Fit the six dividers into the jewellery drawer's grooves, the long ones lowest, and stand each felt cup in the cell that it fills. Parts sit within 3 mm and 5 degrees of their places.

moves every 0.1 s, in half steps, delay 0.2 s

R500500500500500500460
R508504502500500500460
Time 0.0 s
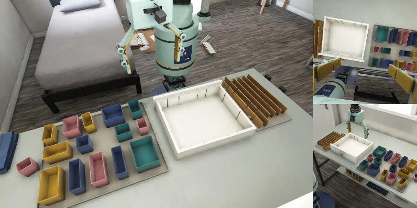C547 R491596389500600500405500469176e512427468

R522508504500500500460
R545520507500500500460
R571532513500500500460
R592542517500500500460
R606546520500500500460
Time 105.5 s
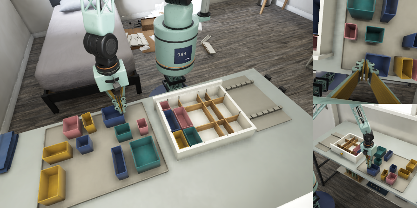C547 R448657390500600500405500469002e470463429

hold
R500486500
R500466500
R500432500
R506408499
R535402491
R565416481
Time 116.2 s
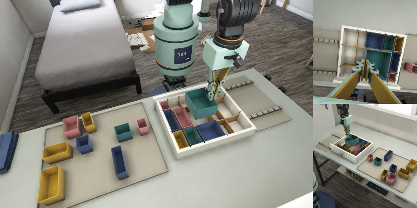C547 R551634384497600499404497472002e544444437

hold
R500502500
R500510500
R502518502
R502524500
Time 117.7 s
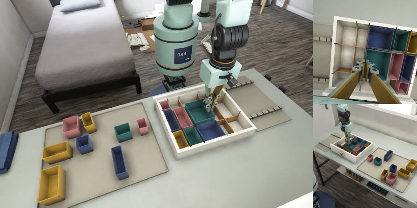C547 R552654384498600500404498472002e547458421

R500502500
hold
hold
hold
R500486500
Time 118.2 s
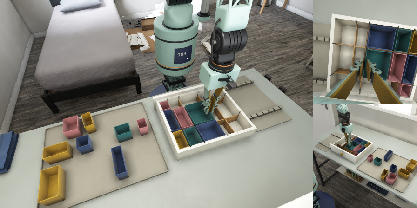C547 R552657384498600500404498472013e547459419

R496468499
R480442500
R456432497500498500500
R419448498
R389474496502498500500
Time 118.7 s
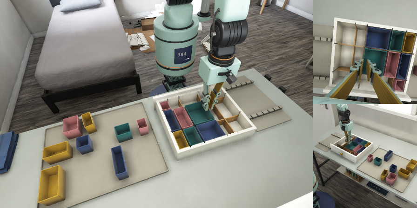C547 R549648384498600499404498472013e545454424

R375492495502496500500
R373498494
R373500494500496502500
R371502494502496502500
R370500496501494504500
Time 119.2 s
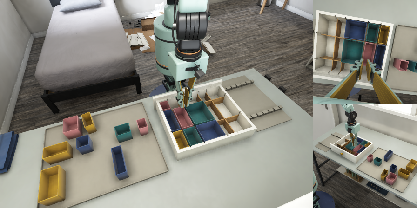C547 R518642383500600499405500469013e524449430

R371502494501494504500
R372502496499496504500
R371502494499496504500
R371502494499494504500
R371502494501494506500
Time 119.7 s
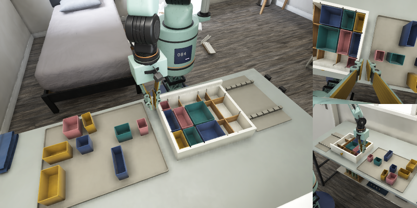C547 R484642382502600500407502464013e500451431

R371502494501494506500
R371502494
R370502496499496504500
R372502496499496504500
R371504494499496504500
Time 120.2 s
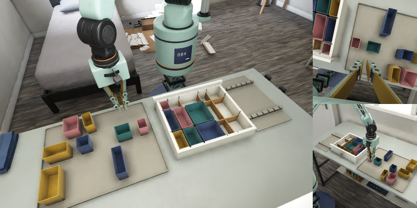C547 R446642380502600500409502459013e474457434

R375506493
R395510495501498504500
R419516498501498506500
R449522498499498506500
R476524497
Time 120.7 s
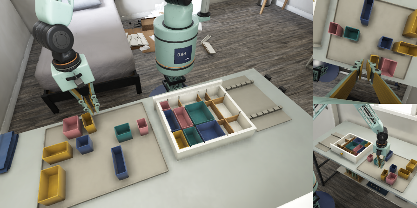C547 R419643379502600500410502457013e459463436

R492516498
hold
hold
hold
R498510498
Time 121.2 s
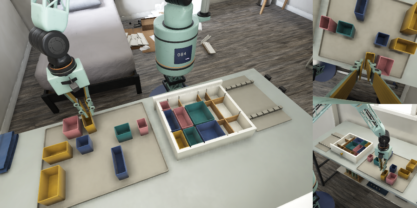C547 R414647379500600500410500456013e455467435

R498522498
R498536500
R500542500
R500536500
R500524500
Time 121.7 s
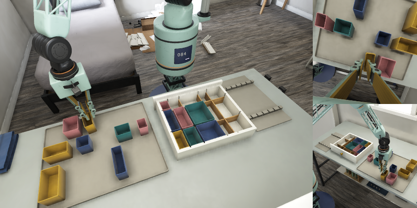C547 R413653379500600500410500456013e454470433

R500508500
R500502500
hold
R500500500500502500487
hold
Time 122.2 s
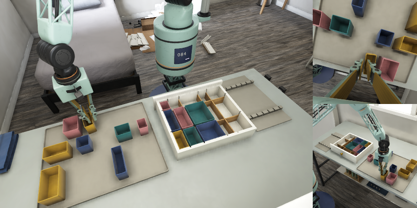C547 R414657379500600500410500456013e452473430

hold
hold
hold
hold
R500484500
R500464500
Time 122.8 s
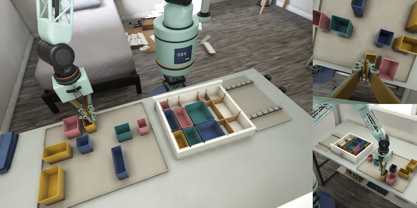C547 R414657379500600500410500457002e452473430

R500432500
R506410499
R535402497
R571416492
R602448488502502500500
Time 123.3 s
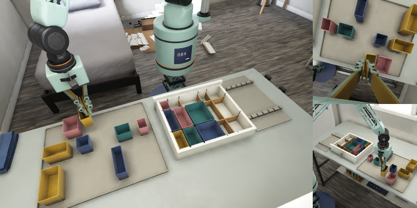C547 R415641379500600499410499457002e457465436

R621476488
R629494488503502496500
R629500488503504496500
R630502486501504496500
R630502486501504496500
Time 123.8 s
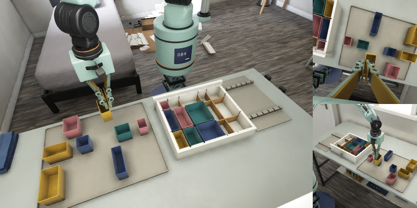C547 R447631375498600500409498459002e481451438

R629500488499504496500
R629502488499504496500
R629502488501504494500
R629502488501504494500
R627502487501504496500
